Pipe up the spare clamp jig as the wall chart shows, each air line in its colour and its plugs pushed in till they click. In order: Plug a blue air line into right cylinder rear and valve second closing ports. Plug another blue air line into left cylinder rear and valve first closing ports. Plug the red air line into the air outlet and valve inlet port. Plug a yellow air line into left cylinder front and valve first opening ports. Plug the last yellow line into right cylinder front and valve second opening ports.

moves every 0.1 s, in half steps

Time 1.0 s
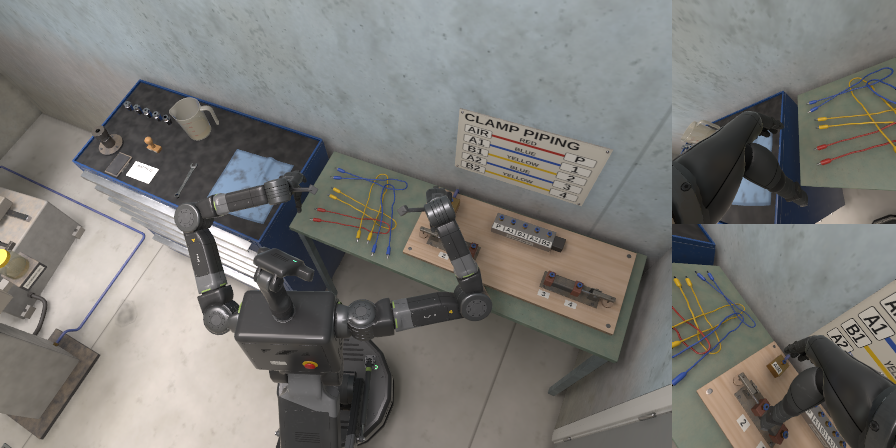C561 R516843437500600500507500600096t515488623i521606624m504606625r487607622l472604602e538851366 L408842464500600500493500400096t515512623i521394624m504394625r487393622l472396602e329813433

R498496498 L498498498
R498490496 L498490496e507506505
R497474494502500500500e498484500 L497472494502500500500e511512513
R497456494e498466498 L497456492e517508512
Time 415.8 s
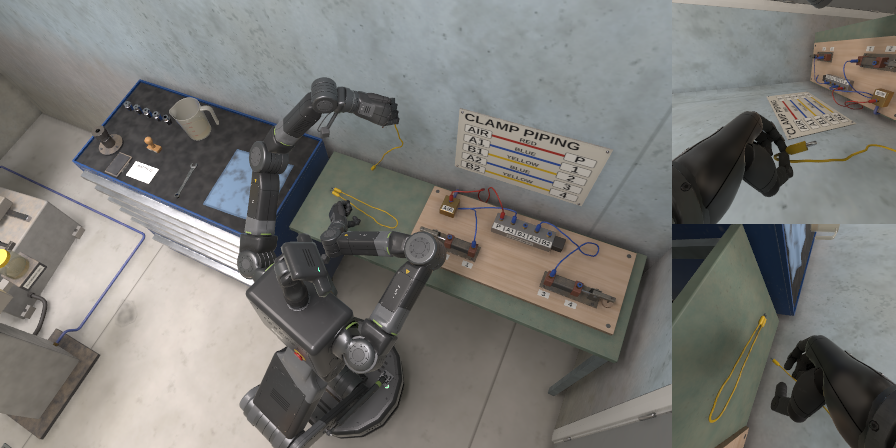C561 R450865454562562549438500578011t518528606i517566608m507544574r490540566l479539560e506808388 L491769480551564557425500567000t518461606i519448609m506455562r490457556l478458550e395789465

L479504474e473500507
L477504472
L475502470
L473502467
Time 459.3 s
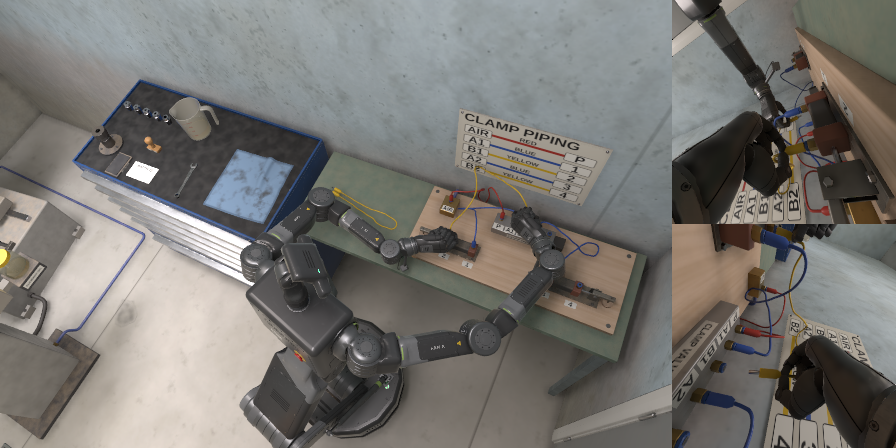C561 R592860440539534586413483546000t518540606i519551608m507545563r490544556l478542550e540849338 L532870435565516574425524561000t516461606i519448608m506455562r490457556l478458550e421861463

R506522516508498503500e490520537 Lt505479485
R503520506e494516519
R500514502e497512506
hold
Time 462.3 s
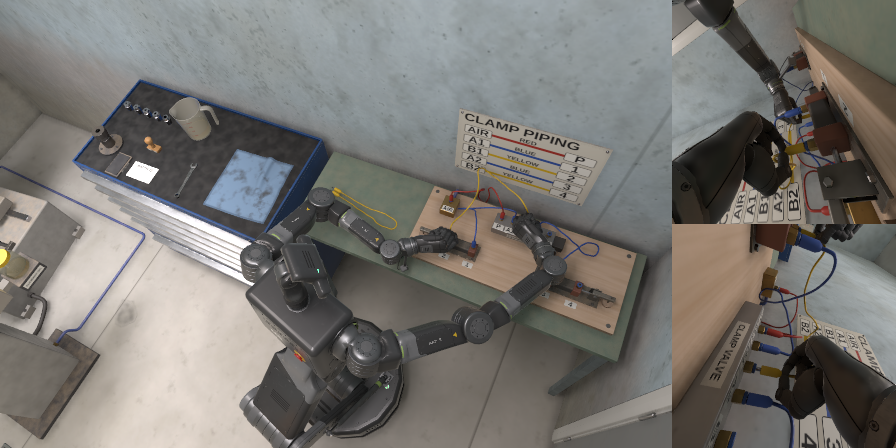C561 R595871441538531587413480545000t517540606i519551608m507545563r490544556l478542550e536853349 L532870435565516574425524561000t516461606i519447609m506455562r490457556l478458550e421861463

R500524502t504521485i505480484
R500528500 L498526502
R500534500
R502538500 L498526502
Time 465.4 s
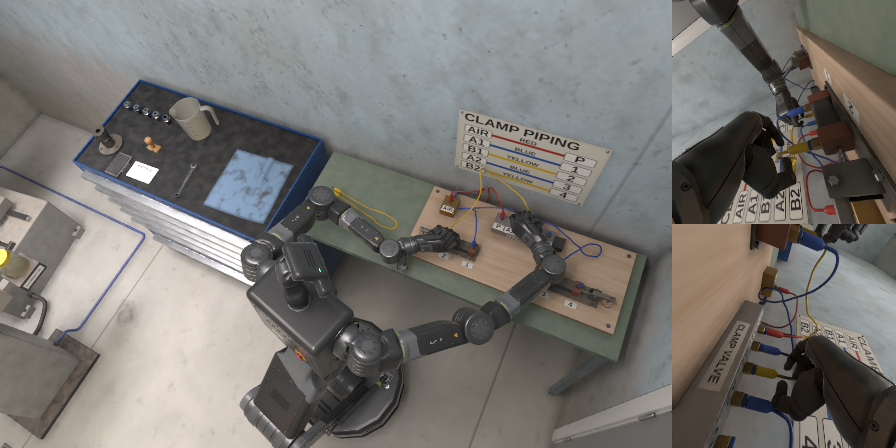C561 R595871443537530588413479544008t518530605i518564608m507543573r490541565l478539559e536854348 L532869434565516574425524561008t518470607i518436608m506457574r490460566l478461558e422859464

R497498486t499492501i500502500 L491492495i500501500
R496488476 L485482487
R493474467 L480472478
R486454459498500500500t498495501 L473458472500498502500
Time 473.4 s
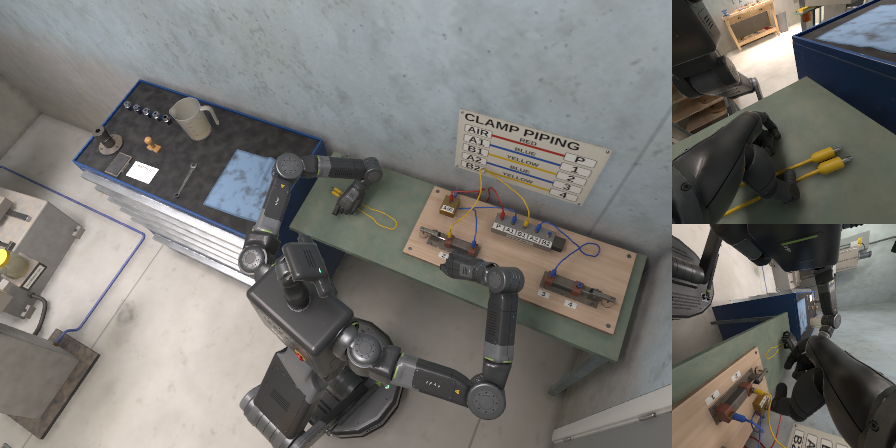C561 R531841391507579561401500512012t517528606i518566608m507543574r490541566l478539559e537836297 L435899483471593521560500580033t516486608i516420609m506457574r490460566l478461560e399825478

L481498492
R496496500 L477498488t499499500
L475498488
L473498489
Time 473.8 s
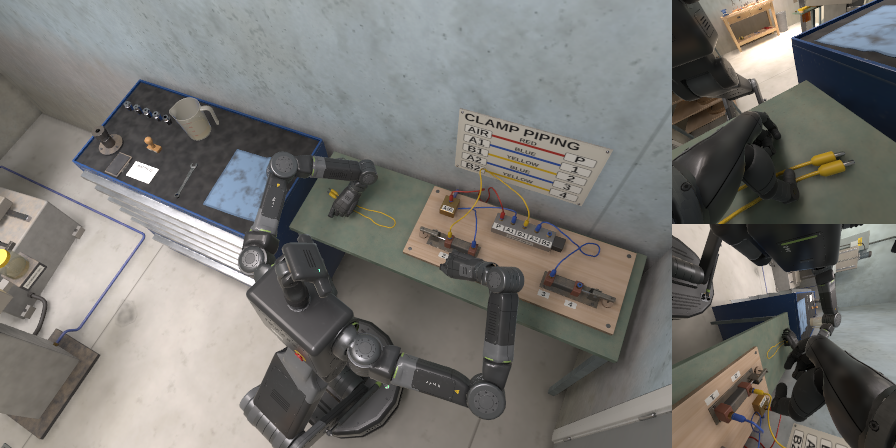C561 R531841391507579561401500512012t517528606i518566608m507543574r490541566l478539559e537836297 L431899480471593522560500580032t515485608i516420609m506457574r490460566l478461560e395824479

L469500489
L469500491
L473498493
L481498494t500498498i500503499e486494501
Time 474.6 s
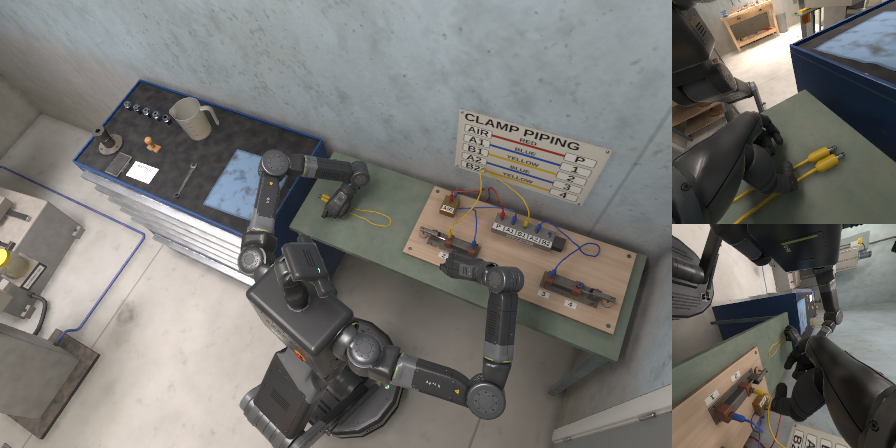C561 R531841391507579561401500512012t517528606i518566608m507543574r490541566l478539559e537836297 L425897479471593521560500580016t517475606i517432608m506457574r490460566l478461560e388821480

L505474506t501495500i501505500
L507474509t500497500
L511474513t499504499i500502499
L515476515t500496497i501509496m500500498r500500498l501500498
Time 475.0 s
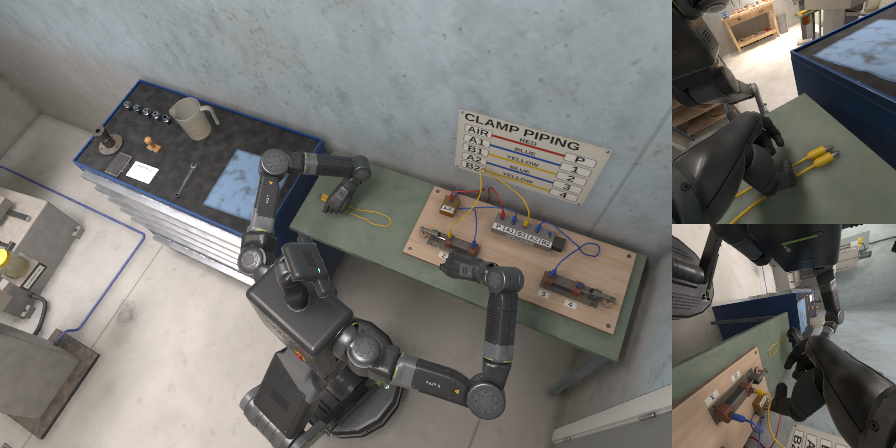C561 R531841391507579561401500512012t517528606i518566608m507543574r490541566l478539559e537836297 L427891481471593521560500580011t517472606i518436607m506457574r490460566l478461560e389820479

L515476515t500499500i500501500m500499500r500500501l501500500
L514478515t501497499i501504499m500499500r500500499l501500499
L509482511t501491497i501507497m500500498r500499498l500500498
L507488507t500500501i499498501m500500501r500500501l500500501
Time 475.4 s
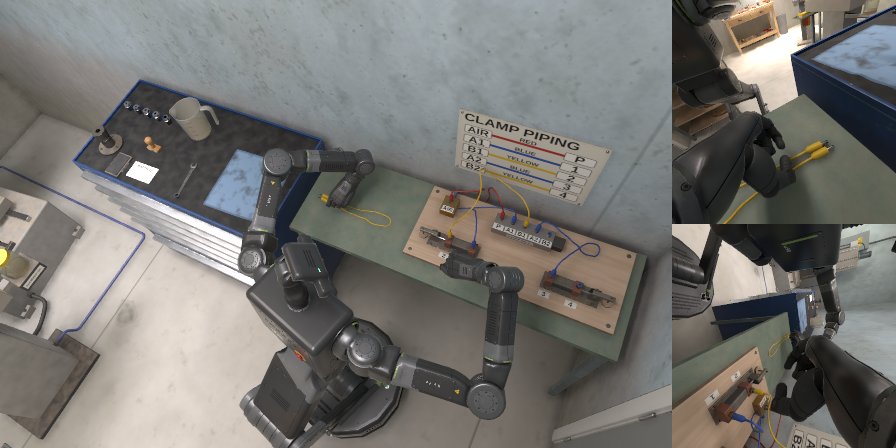C561 R531841391507579561401500512012t517528606i518566608m507543574r490541566l478539559e537836297 L430887484471593521560500580000t518465604i519444605m506456572r490460564l479461558e392819479

L502492504r500500501
Ll500500502
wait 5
L498500500
hold
hold
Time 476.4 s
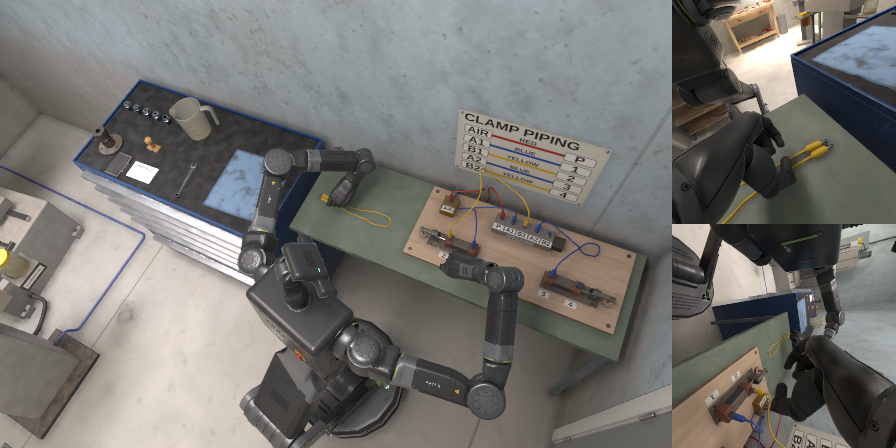C561 R531841391507579561401500512012t517528606i518566608m507543574r490541566l478539559e537836297 L431887484471593521560500580007t517469606i518437608m506456574r490460566l478461560e392818479

hold
L497504506506498495500
L495512513511496491500e492492501
L494522523517492486500
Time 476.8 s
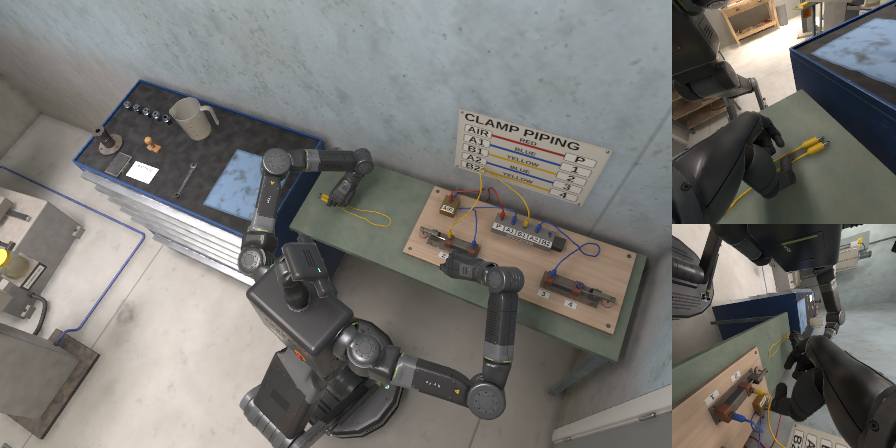C561 R531841391507579561401500512012t517528606i518566608m507543574r490541566l478539559e537836297 L431889486474593526558493581007t517469606i518437608m506456574r490460566l478461560e391818479

L495528529521488484500
L495530527521490486500
L494528523517492488500
L497524512509496491500
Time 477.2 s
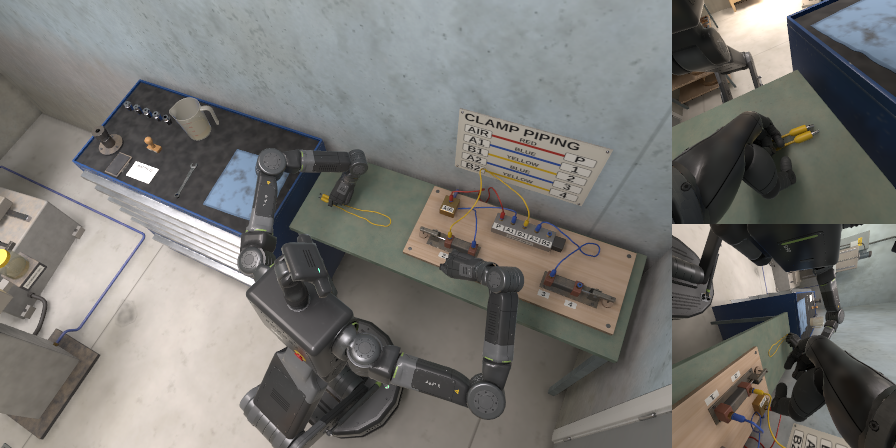C561 R531841391507579561401500512012t517528606i518566608m507543574r490541566l478539559e537836297 L430896492481591537551477583007t517469606i518437608m506456574r490460566l478461560e387819479

L498518504504498496500
L498512500
L498508498
L497504492
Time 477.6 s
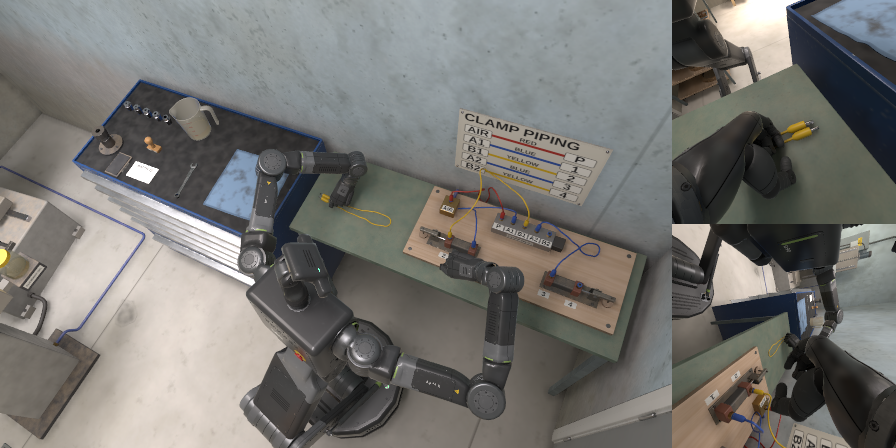C561 R531841391507579561401500512012t517528606i518566608m507543574r490541566l478539559e537836297 L430898492481591537550476583007t517469606i518438607m506456574r490460566l478461560e386820480

L495500486
L494500478i500498501
L493500473
L493500471
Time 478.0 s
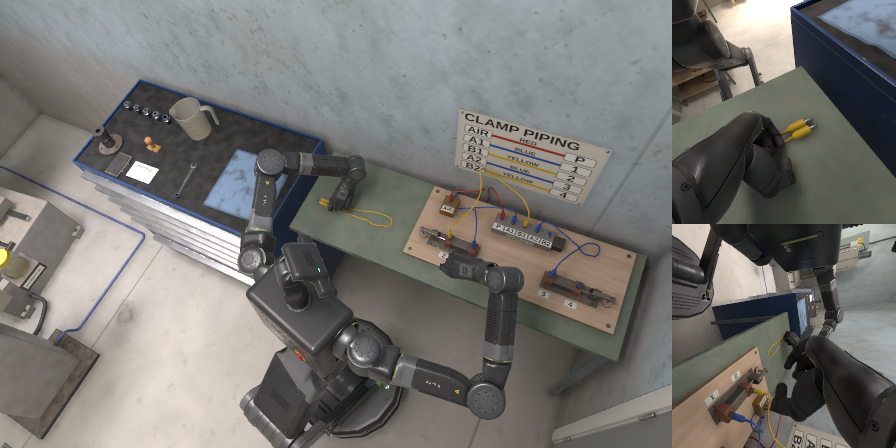C561 R531841391507579561401500512012t517528606i518566608m507543574r490541566l478539559e537836297 L429898488481591537550476583007t517469606i518438607m506456574r490460566l478461560e385820480

L493500469i499497501e500488498
L493500469i499497502e500488498
L495500468e498498500
Re500496500 L493500475i499497502
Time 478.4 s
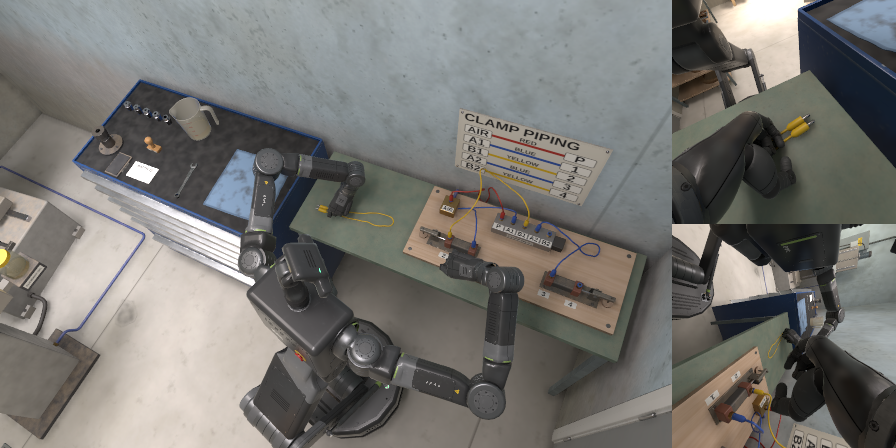C561 R531841391507579561401500512012t517528606i518566608m507543574r490541566l478539559e537836297 L429898481481591538550476583007t517469606i518438607m506456574r490460566l478461560e384819480

L494498480
L495492490i499496501
L496486496i499497501
L496478498498504502500
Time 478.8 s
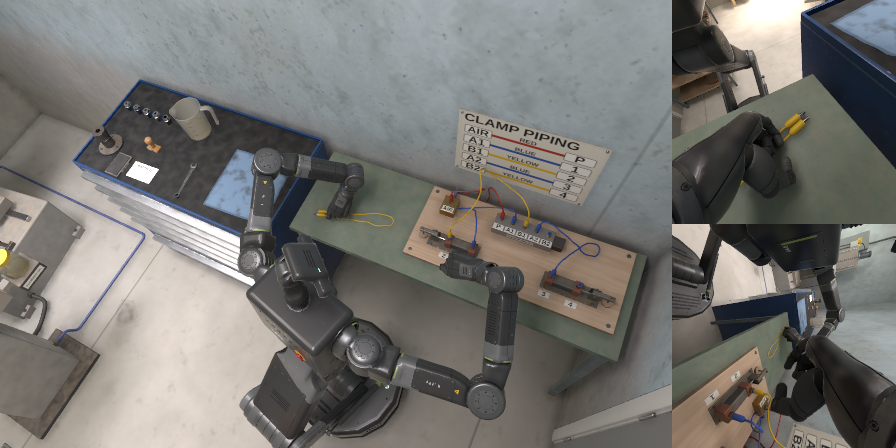C561 R531841391507579561401500512012t517528606i518566608m507543574r490541566l478539559e537836297 L428897480481591537550476583008t517469606i517435609m506456574r490460566l478461560e384818480

L494470499495510507500i500501500
L492470497489518509500i500502499
L487472495485524512500
L485474493483526514500
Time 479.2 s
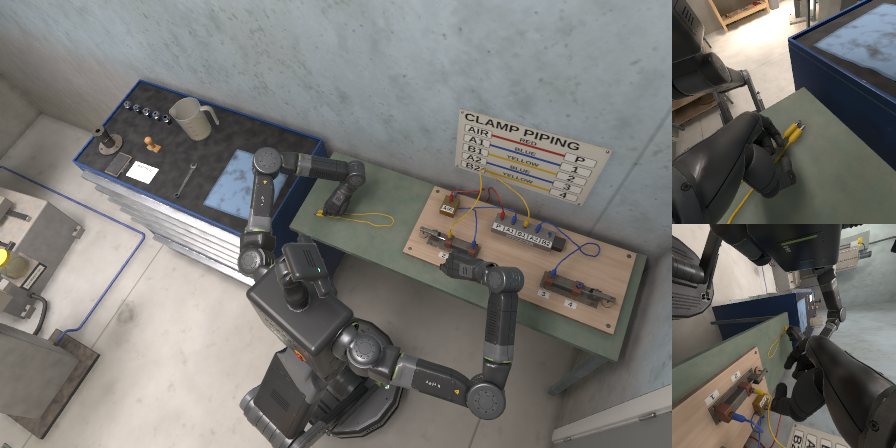C561 R531841391507579561401500512012t517528606i518566608m507543574r490541566l478539559e537836297 L426891479480593532563487576008t518469606i518436608m506456574r490460566l478461560e384816479

L487474493483526516500
L489480495487520513500
L492486497491514509500
L494492499494508505500
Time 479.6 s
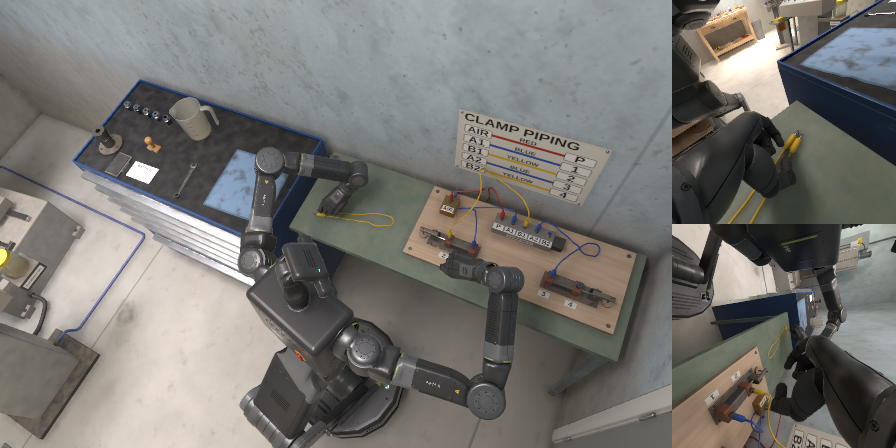C561 R531841391507579561401500512012t517528606i518566608m507543574r490541566l478539559e537836297 L424887477476593527574499568008t518469606i518436608m506456574r490460566l478461560e386816479

hold
hold
hold
L498502498500492500500t500496500i501506500
L498506496500486500500e500500500
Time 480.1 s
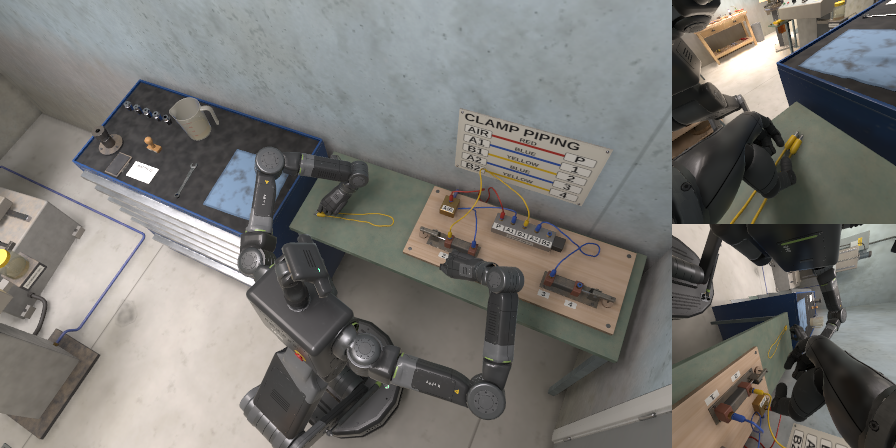C561 R531841391507579561401500512012t517528606i518566608m507543574r490541566l478539559e537836297 L424887477475593526573500569007t518469606i518437608m506456574r490460566l478461560e387816479

L497510494500476500500i501506500
L499514492502468500500t500498500i501506500
L499516492502464500500i501506500
L497516492500464498500t500498500i501506499
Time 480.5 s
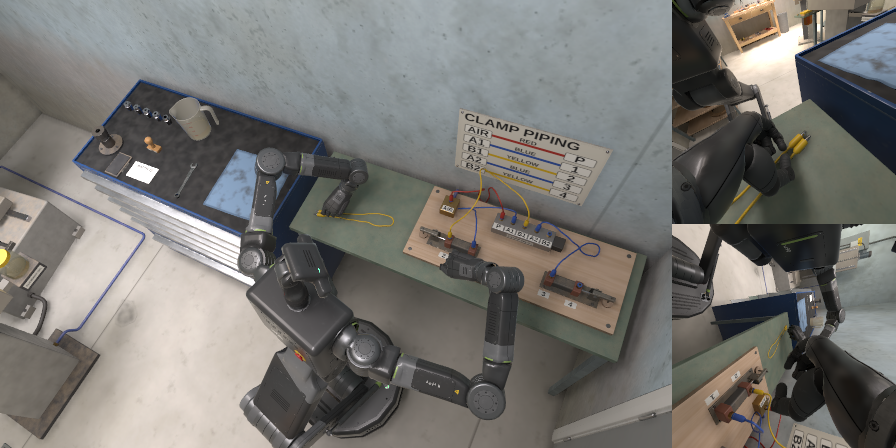C561 R531841391507579561401500512012t517528606i518566608m507543574r490541566l478539559e537836297 L424890476470593521556500583000t518465607i519445609m506456574r490460566l478461560e386818479

L497516490500464498500t500497500i500504499e488508503
L497516490500466500500t500497500
L499514492500466500500t500497500
L497516494500466500500t500496500
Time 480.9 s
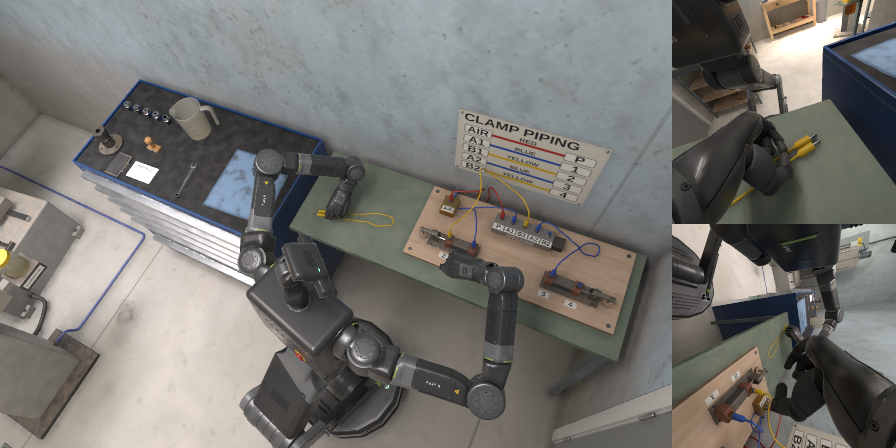C561 R531841391507579561401500512012t517528606i518566608m507543574r490541566l478539559e537836297 L424894474466593512533500594000t518462607i519449608m506456574r490460566l478461560e383820480

L498516496500476498500t500495500
L498516496500486498500t500497498i500503498
L498514496i501503498m500500497r500500498l500500498
L498514498500498500500r500500497l501500497
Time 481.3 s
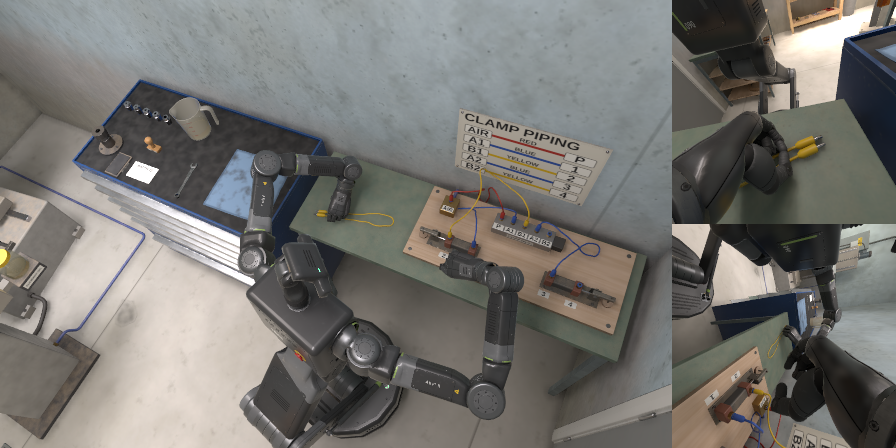C561 R531841391507579561401500512012t517528606i518566608m507543574r490541566l478539559e537836297 L424897473465593508521500598000t517460607i519448608m506456574r490460566l478461560e381823481

L498512500m500500497r500500497
L498508500i500502499m500500498r500500498
Lt500503500i499496500m500500499
Lt499512501i498484501m500500502r500500502l500500502
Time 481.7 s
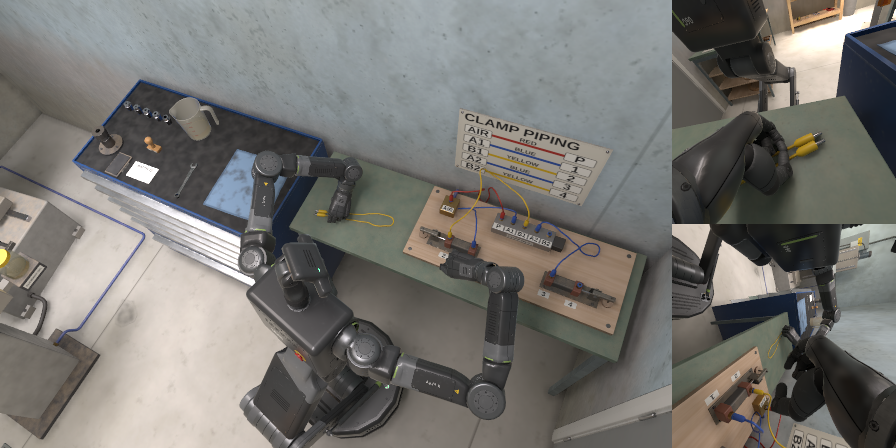C561 R531841391507579561401500512012t517528606i518566608m507543574r490541566l478539559e537836297 L424900473465593508521500598000t517460606i519449607m506456570r490460563l479461557e382824481

Lt498519501i498480500m500501503
Lt499520501i497478500
Lt499516500i497483499m500500502r500500502l500500501
Lt500513500i498488500l500500501
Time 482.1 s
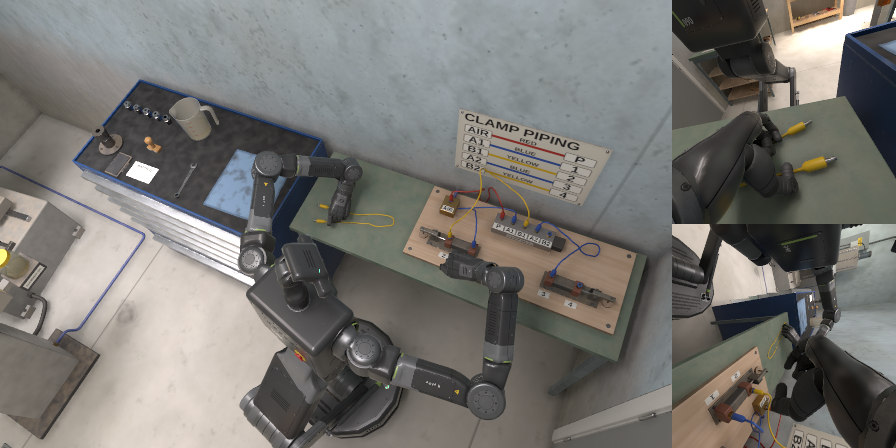C561 R531841391507579561401500512012t517528606i518566608m507543574r490541566l478539559e537836297 L424899473465593508521500598024t517480606i516425607m506457574r490460565l479461559e382824481

Li499493500
Lt499503500i499498500
Lt500494498i501507499m500500499r500500499l500500499
Lt500487497i502513498m500500497r500500497l501500497
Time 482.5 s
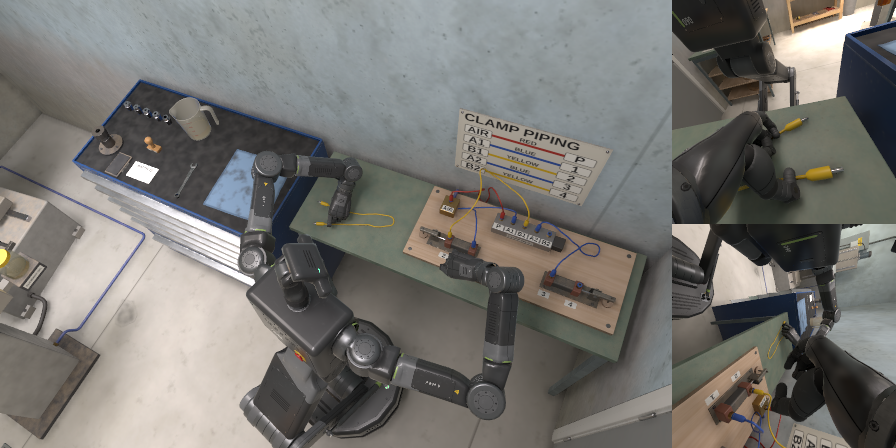C561 R531841391507579561401500512012t517528606i518566608m507543574r490541566l478539559e537836297 L424899473465593508521499598031t517484607i516420607m506457574r490460566l479461559e382824481

Lt500483496i502516496
Lt500488498i501511498m500500497r500500497
Lt500495499i500504500m500500497r500500497l501500498
Lt499513503i498490504m500500503r500500502l500500502
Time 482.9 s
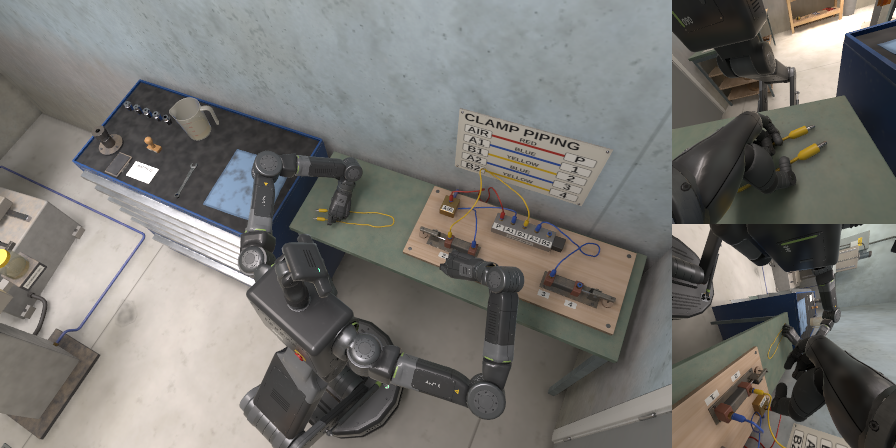C561 R531841391507579561401500512012t517528606i518566608m507543574r490541566l478539559e537836297 L424900473465593508521500598008t517468604i518435604m507456570r490460562l479461556e382824481

Lr500500502
L498496500t500515502
Lt500510501r500500502l500500502
hold
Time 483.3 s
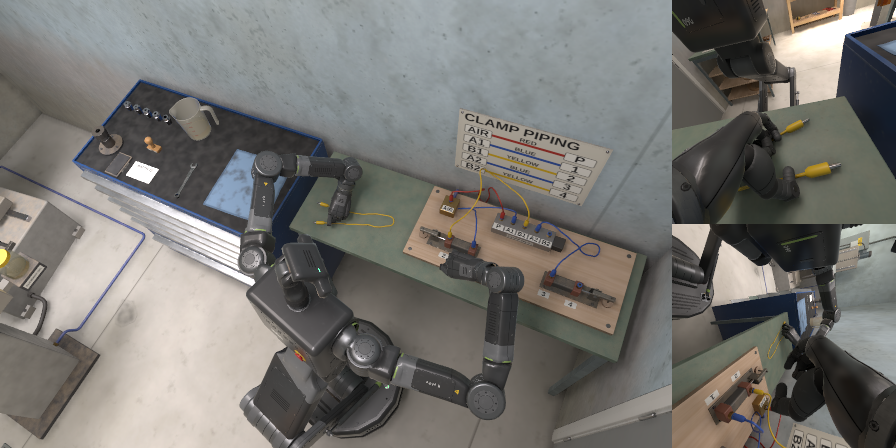C561 R531841391507579561401500512012t517528606i518566608m507543574r490541566l478539559e537836297 L424899473465593508521500598027t517483607i516425608m506457574r490460564l479461559e382824481

Lt499503500
Lt499501500
Lt499500499
L498498500t499499499
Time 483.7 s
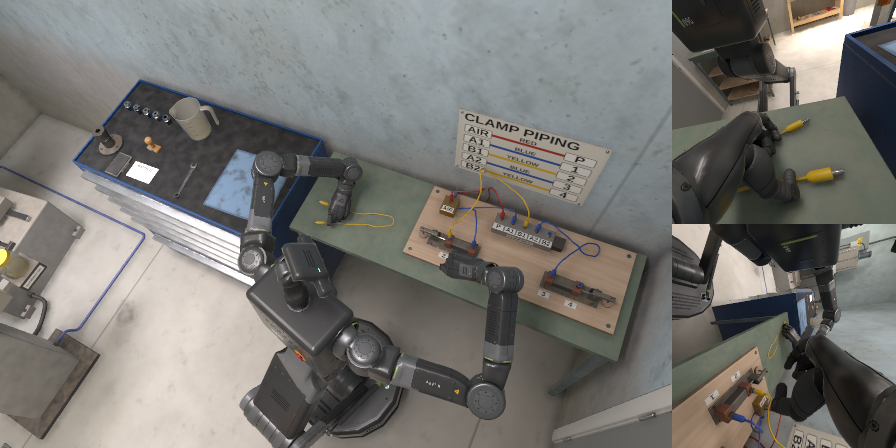C561 R531841391507579561401500512012t517528606i518566608m507543574r490541566l478539559e537836297 L424899473465593508521500598030t516486607i516425608m506457574r490460566l479461560e382824481

L498494498t499498499
L498488498
L498480500t500498499e500486498
L498476502t501498500
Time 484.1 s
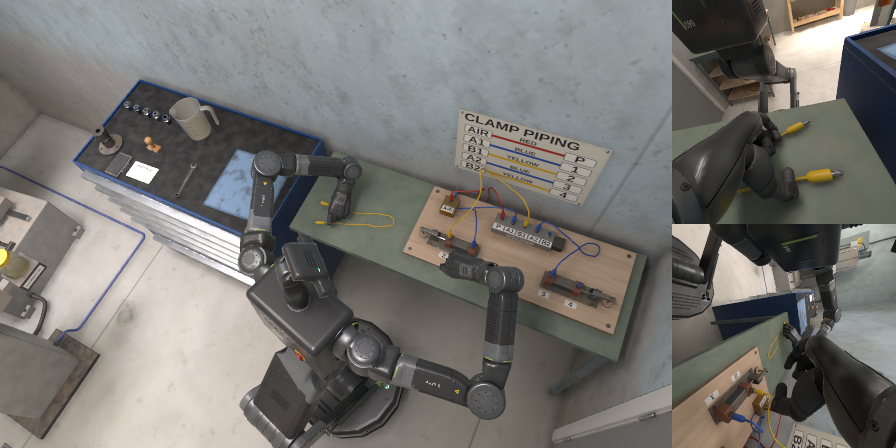C561 R531841391507579561401500512012t517528606i518566608m507543574r490541566l478539559e537836297 L424897473465593508521500598028t516483607i516424608m506457574r490460566l479461560e381823481

L497476508500502500500
L497476514500504500500
L498476518500506500500
L498476518500508500500
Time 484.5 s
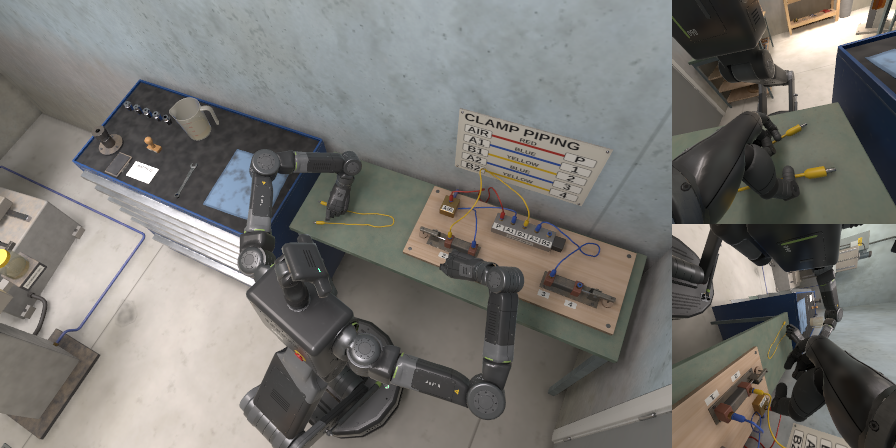C561 R531841391507579561401500512012t517528606i518566608m507543574r490541566l478539559e537836297 L424892476465593508523500597027t516482607i516424608m506457574r490460566l479461560e381820480

L498476518500506500500
L500476518500506500500
L499480514
L497486510500504500500
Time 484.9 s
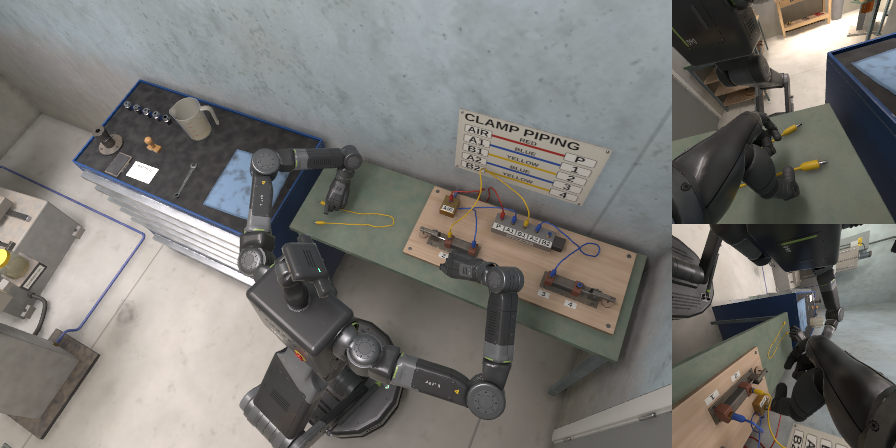C561 R531841391507579561401500512012t517528606i518566608m507543574r490541566l478539559e537836297 L424888479466593510527500596027t516482607i516424608m506457574r490460566l479461560e382819480

L497492506
hold
hold
hold
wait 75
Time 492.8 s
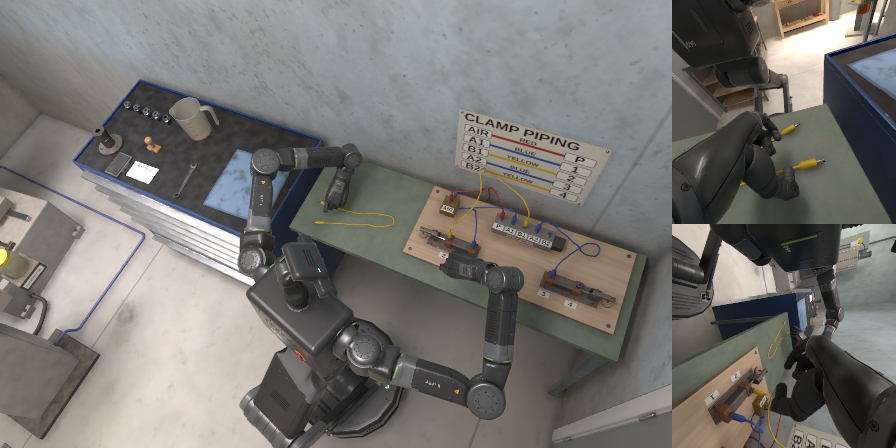C561 R531841391507579561401500512012t517528606i518566608m507543574r490541566l478539559e537836297 L424887480466593510528500596027t516482607i516424608m506457574r490460566l479461560e382819480

L496508502502504500500t501494500i501506500e506498499
L496518504502508500500t501489500i501511500e510500499
L495528507500514500500t500497499i501503499
L493536511500518500500t500492497i501507497m500500498r500499498l500500498
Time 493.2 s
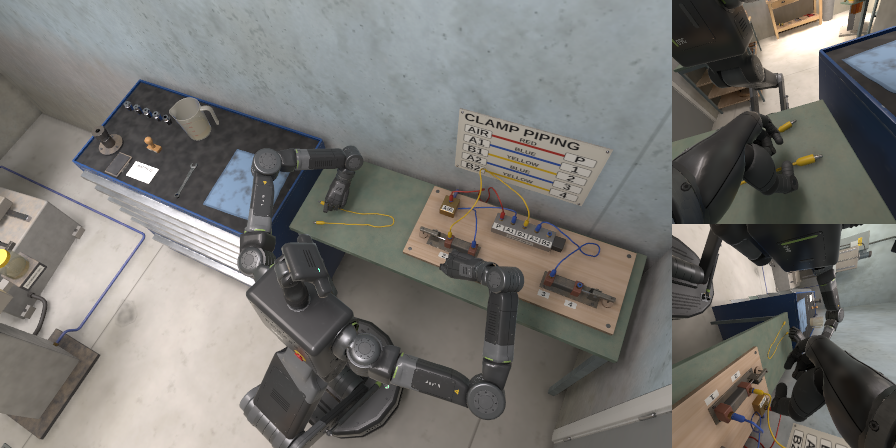C561 R531841391507579561401500512012t517528606i518566608m507543574r490541566l478539559e537836297 L423891481466593513534499594015t517474607i517432608m506457574r490460566l479461560e383819480

L493538511500516500500t500502500i501503500m499500500r500499500l501500500
L493534507500512500500t500499500i500504501m500500501l500500501
L494526503t500500501m500500501l500500501
L498520500t501497500
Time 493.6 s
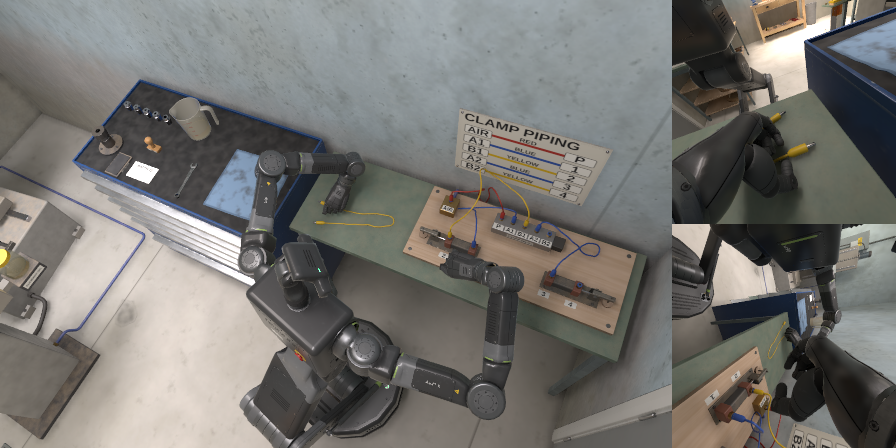C561 R531841391507579561401500512012t517528606i518566608m507543574r490541566l478539559e537836297 L423898483467593515542500591013t517474606i518435608m506457574r490459566l479461560e385824480

L498512500t500498499i500502499
L498508500t501491497i502510496m500500498r500500498l500500498
L498504500t500499500i500501500m500500501r500501500l501500500
Lt500497500i500502500m500499500l500500499
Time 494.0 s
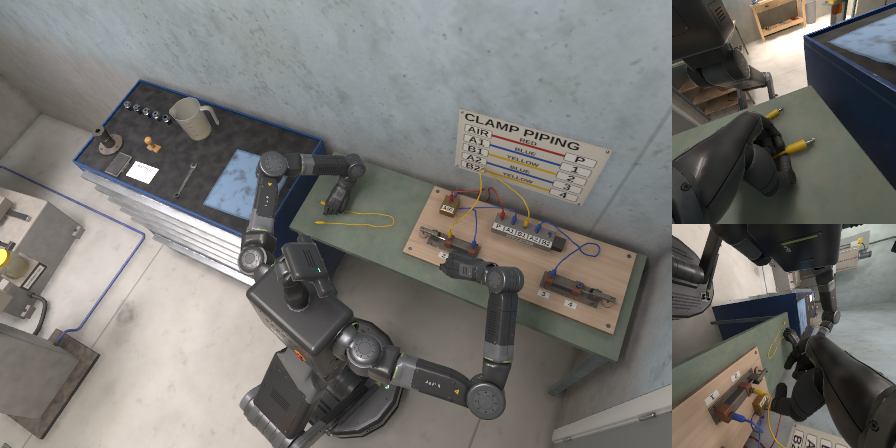C561 R531841391507579561401500512012t517528606i518566608m507543574r490541566l478539559e537836297 L423901483467593515542500591005t518468605i519440606m506457573r490459565l479461559e385825481

Lt500503502i499495502m500500501l500500501
hold
Lt500500501i500501501
Lt499497501i500504501
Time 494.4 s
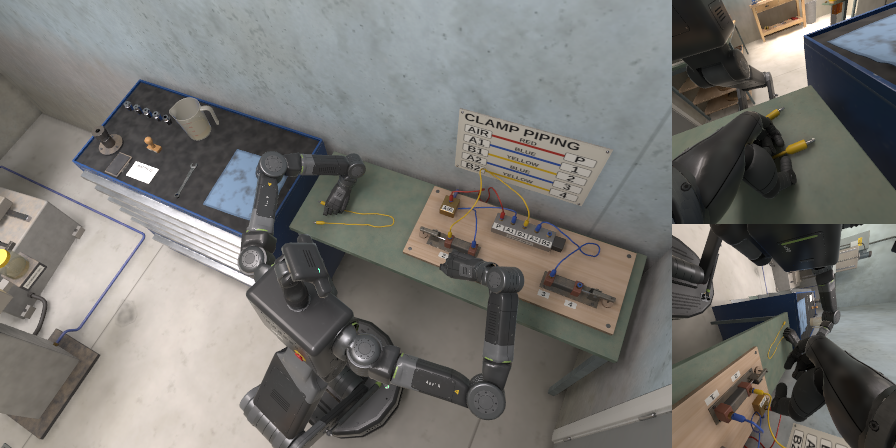C561 R531841391507579561401500512012t517528606i518566608m507543574r490541566l478539559e537836297 L423901483467593516542500591007t518469606i518437607m506457574r490460566l479461560e386825481

Lt499496501
Lt500496500i501505500
Lt500497500i501505500
Li501505500
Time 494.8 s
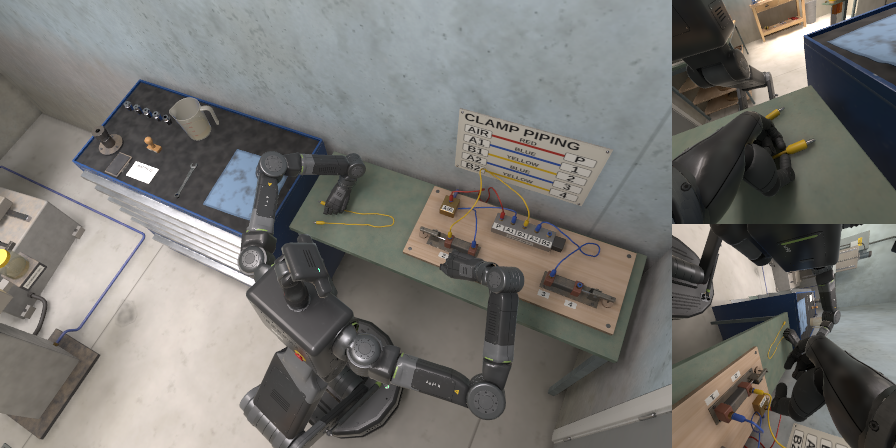C561 R531841391507579561401500512012t517528606i518566608m507543574r490541566l478539559e537836297 L423900483467593516542499591000t518465606i519443608m506457574r490460566l479461560e386825481

Lt500498500i500505500
Lt500498500i500504500
Lt500497500i501505499
Li501505499
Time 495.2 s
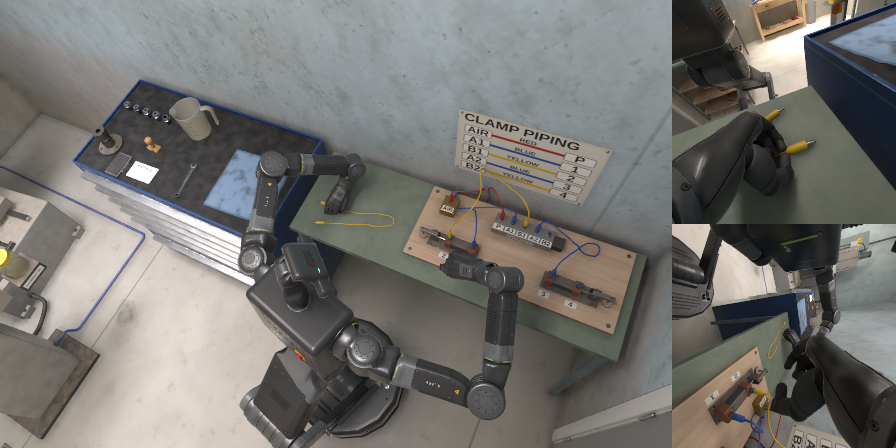C561 R531841391507579561401500512012t517528606i518566608m507543574r490541566l478539559e537836297 L423900483467593516542500591000t518464607i519447608m506457574r490460566l479461560e386825481

Lt500500499i500501499
Lt500491495i501509494m500500499r500499499l500500499
Lt502483489i503516488m500500497r500500497l501500497
Lt503477485i504520484
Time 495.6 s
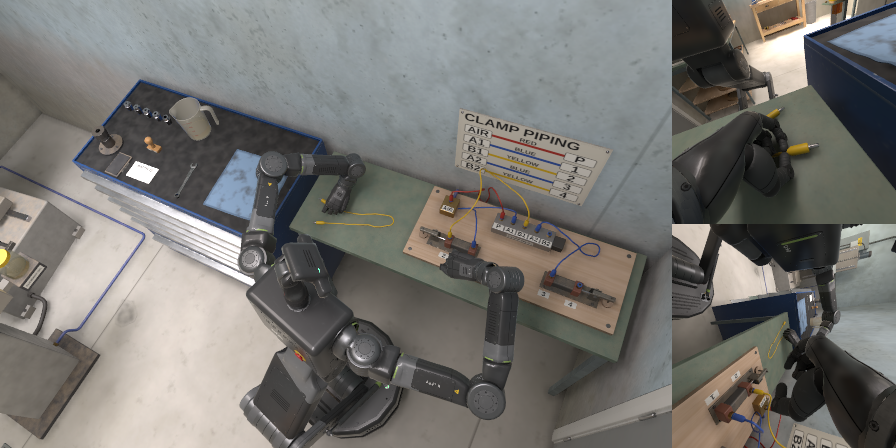C561 R531841391507579561401500512012t517528606i518566608m507543574r490541566l478539559e537836297 L423901483467593515542500591000t518462606i522449608m506457573r490460565l479461559e386825481

Lt502480487i501517486m500500497r500500497
Lt501485491i502514490m500500497r500500497l501500497
Lt501489495i502510494m500500497
Lt501490495i502509494m500500497r500500497
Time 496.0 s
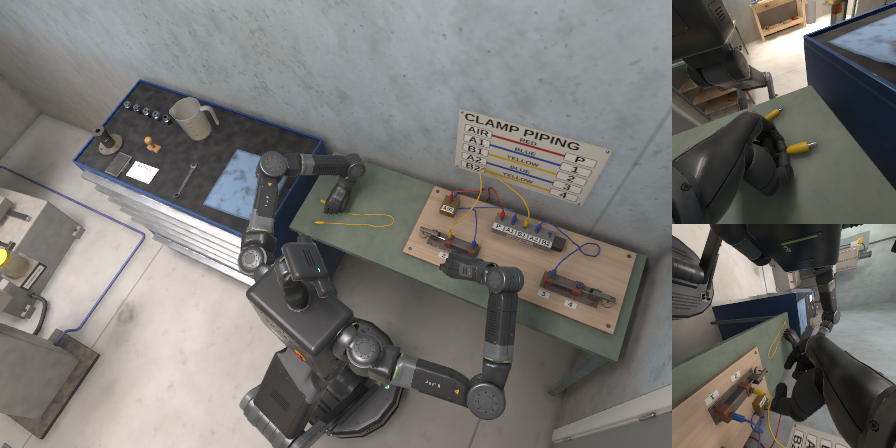C561 R531841391507579561401500512012t517528606i518566608m507543574r490541566l478539559e537836297 L423901483467593515542500591000t518462606i519449608m507457569r491460561l480461555e385825481

L498500498t501489494i502510493m500500497r499500497l500500498
Lt502486492i503513491m500500497l500500498
Lt502484491i503515490m500500497r500499498
L498494500t503482489i504516488m500500497l500499498
